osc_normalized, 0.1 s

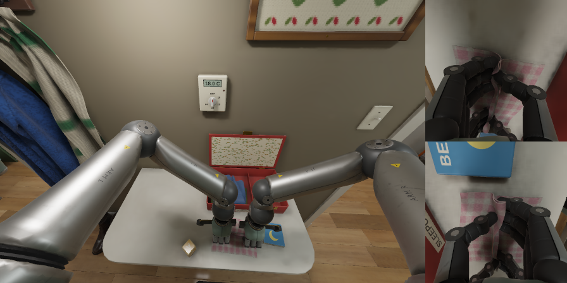R 356 -144 16, 0 0 -100, -100 0 0, 0, tips 0 -7 140, 23 10 144, 0 10 144, -23 10 144. L 362 -21 16, 0 0 -100, 100 0 0, 0, tips 0 5 139, 23 -6 142, 0 -12 144, -23 -6 142. Base. Camera 141 3 717, 77 4 -64, 5 -100 0

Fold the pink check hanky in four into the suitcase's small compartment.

[0.002, 0.002, -0.008, 0.000, 0.000, 0.000, 1.00, 0.000, -0.007, 0.004, 0.000, 0.000, 0.000, 0.000, 0.000, 0.006, 0.000, 0.000, 0.000, 0.000, 0.000, 0.000, 0.000, 0.000, 0.000, 1.00, 0.000, 0.018, 0.011, 0.000, -0.007, 0.005, 0.000, -0.016, 0.007, 0.000, -0.009, 0.005, 0.000, 0.000, 0.000]
